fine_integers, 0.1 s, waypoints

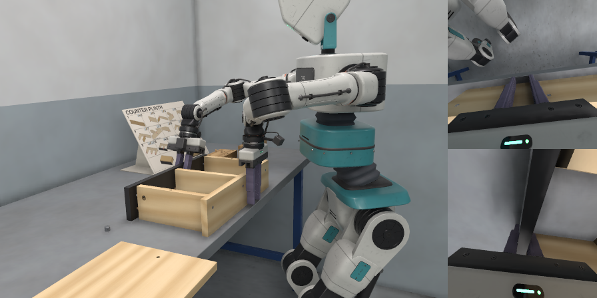R 564 -49 29, 20 32 -93, -86 52 -1, 18. L 325 84 17, 1 -1 -100, 50 87 0, 37. Base. Camera 481 1179 420, -6 -98 -21, -100 7 -3
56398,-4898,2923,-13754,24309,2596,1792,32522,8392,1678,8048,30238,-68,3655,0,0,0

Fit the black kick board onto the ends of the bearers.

56314,-4956,3125,-13974,24205,2548,3992,32362,8436,1678,7911,30356,26,3645,-7,5,2
